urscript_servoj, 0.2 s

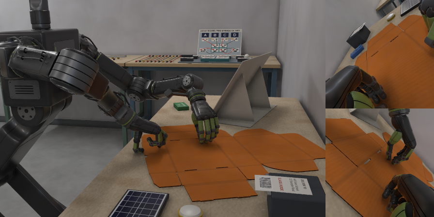R joints 91 37 -124 127 17 -57 96, 405 -67 3, 12 6 -99, 89 44 13, 30, tips 16 15 108, 16 76 107, 6 44 74, -10 40 66, -21 39 60. L joints 49 18 -43 75 69 -64 -37, 568 21 18, 9 -16 -98, -37 91 -18, 5, tips 15 -38 123, 21 -58 125, 4 -58 125, -13 -59 122, -28 -61 109. Torso joints 370. Base. Camera 629 -1134 434, -16 95 -25, 99 16 -2
servoj([1.5843, 0.6476, -2.1685, 2.2246, 0.2977, -0.9903, 1.6733]) # right
rq_move(176) # right
set_thumb([0.016, 0.015, 0.108]) # right
set_index([0.016, 0.076, 0.107]) # right
set_middle([0.006, 0.044, 0.074]) # right
set_ring([-0.010, 0.040, 0.066]) # right
set_little([-0.021, 0.039, 0.060]) # right
servoj([0.8480, 0.3098, -0.7429, 1.3060, 1.1958, -1.1083, -0.6517]) # left
rq_move(242) # left
set_thumb([0.015, -0.038, 0.123]) # left
set_index([0.021, -0.058, 0.125]) # left
set_middle([0.004, -0.058, 0.125]) # left
set_ring([-0.013, -0.059, 0.122]) # left
set_little([-0.028, -0.061, 0.109]) # left
set_torso([0.370])
set_base([0.000, 0.000, 0.0000])

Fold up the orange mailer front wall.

servoj([1.5877, 0.6592, -2.1655, 2.2334, 0.2381, -0.9971, 1.6990]) # right
rq_move(221) # right
set_thumb([0.014, 0.022, 0.104]) # right
set_ring([-0.010, 0.040, 0.065]) # right
servoj([0.8281, 0.3040, -0.7486, 1.2868, 1.2012, -1.0994, -0.6668]) # left
rq_move(211) # left
set_thumb([0.028, -0.027, 0.126]) # left
set_middle([0.004, -0.059, 0.125]) # left
set_torso([0.371])
set_base([0.000, 0.000, -0.0001])
